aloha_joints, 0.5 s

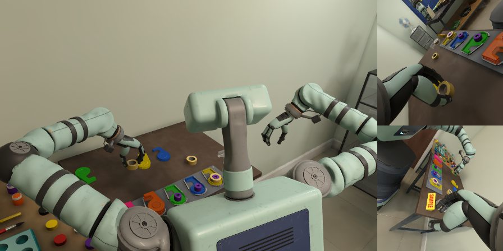R joints 141 123 -105 115 163 -95 -26, 421 -364 122, 0 0 -100, 26 97 0, 30, tips 12 18 105, 18 61 105, 3 60 106. L joints 126 76 -97 105 148 -59 -26, 550 128 70, 1 1 -100, -12 99 1, 32, tips 12 -17 104, 18 -62 105, 3 -62 105. Torso joints 77. Base. Camera -262 341 689, 78 -40 -49, -43 -90 6
[2.202, 1.320, -1.699, 1.827, 2.576, -1.028, -0.452, 0.40, 0.012, -0.017, 0.104, 0.018, -0.062, 0.105, 0.003, -0.062, 0.105, 2.464, 2.150, -1.830, 2.003, 2.851, -1.664, -0.461, 0.37, 0.012, 0.018, 0.105, 0.018, 0.061, 0.105, 0.003, 0.060, 0.106, 0.077, 0.000, 0.000, 0.000]

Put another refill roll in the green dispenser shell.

[2.207, 1.258, -1.624, 2.040, 2.628, -1.047, -0.538, 0.22, 0.013, -0.033, 0.101, 0.017, -0.052, 0.103, 0.003, -0.057, 0.104, 2.463, 2.149, -1.833, 2.003, 2.848, -1.660, -0.465, 0.37, 0.012, 0.017, 0.105, 0.018, 0.061, 0.105, 0.004, 0.061, 0.106, 0.078, 0.000, 0.000, 0.000]
